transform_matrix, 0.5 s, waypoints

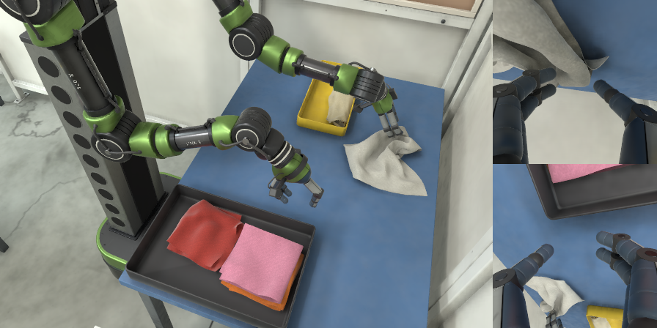R 588 -144 108, 24 8 -97, -97 10 -24, 53, tips 0 -36 145, 12 34 146, -12 34 147. L 769 270 58, 56 10 -82, -19 98 0, 46, tips 0 32 145, 12 -31 146, -12 -31 147. Base. Camera 689 -718 892, -25 60 -75, 92 39 0
right matrix: -0.077 -0.967 0.244 0.588 -0.992 0.099 0.078 -0.144 -0.099 -0.236 -0.967 0.108; gripper: 0.053; thumb: 0.000 -0.036 0.145; index: 0.012 0.034 0.146; middle: -0.012 0.034 0.147
left matrix: -0.807 -0.186 0.561 0.769 -0.155 0.982 0.103 0.270 -0.570 -0.004 -0.822 0.058; gripper: 0.046; thumb: 0.000 0.032 0.145; index: 0.012 -0.031 0.146; middle: -0.012 -0.031 0.147
base: 0.000 0.000 0.000

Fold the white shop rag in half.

right matrix: -0.077 -0.967 0.244 0.588 -0.992 0.099 0.078 -0.144 -0.100 -0.236 -0.967 0.108
left matrix: -0.805 -0.186 0.564 0.780 -0.148 0.982 0.113 0.273 -0.575 0.007 -0.818 0.036
